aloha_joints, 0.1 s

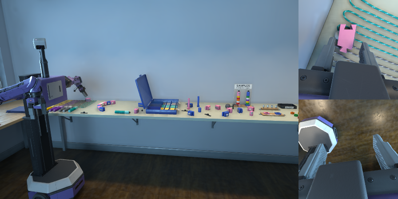R joints 103 102 96 117 43 139 142, 349 -482 250, 0 0 -100, 0 -100 0, 94. L joints 144 95 -129 36 142 -109 -80, -57 837 80, 46 14 -88, 28 -96 0, 49. Torso joints 688. Base. Camera 1338 -1580 641, -21 95 -23, 98 21 -3
[2.509, 1.658, -2.248, 0.624, 2.478, -1.905, -1.393, 0.52, 1.804, 1.788, 1.679, 2.036, 0.750, 2.429, 2.474, 1.00, 0.688, 0.000, 0.000, 0.000]

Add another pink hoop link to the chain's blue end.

[2.434, 1.791, -2.224, 0.436, 2.625, -1.869, -1.353, 0.52, 1.804, 1.787, 1.678, 2.035, 0.750, 2.427, 2.475, 1.00, 0.688, 0.000, 0.000, 0.000]
